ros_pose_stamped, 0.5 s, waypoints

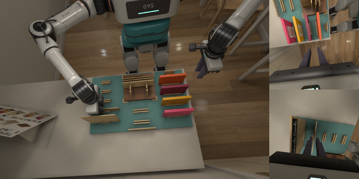R 520 -311 105, 0 0 -100, -100 6 0, 17. L 450 200 215, 0 0 -100, -100 6 0, 28. Base. Camera 761 -97 888, -38 -3 -93, 12 99 -8
right_pose: {position: {x: 0.5204, y: -0.3109, z: 0.1051}, orientation: {x: -0.687, y: 0.727, z: 0.001, w: 0.002}}
right_gripper: {position: 0.0170}
left_pose: {position: {x: 0.4496, y: 0.2004, z: 0.2151}, orientation: {x: 0.685, y: -0.728, z: 0.002, w: 0.001}}
left_gripper: {position: 0.0276}
base: {forward: 0.0000, left: 0.0000, turn_left: 0.000}

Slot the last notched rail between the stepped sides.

right_pose: {position: {x: 0.5200, y: -0.3104, z: 0.1032}, orientation: {x: -0.684, y: 0.729, z: -0.002, w: 0.002}}
left_pose: {position: {x: 0.4495, y: 0.1991, z: 0.2149}, orientation: {x: 0.685, y: -0.729, z: 0.001, w: 0.000}}
base: {forward: 0.0003, left: -0.0002, turn_left: 0.000}
